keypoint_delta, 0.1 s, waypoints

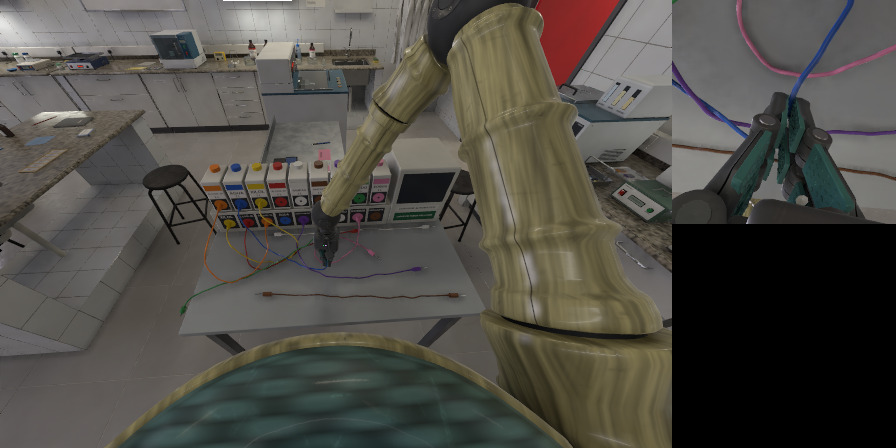R -31 692 461, -1 100 0, 99 1 -15, 4. Camera 777, 0 74 67, 100 0 0

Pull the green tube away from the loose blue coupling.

R506526463505500497496500503
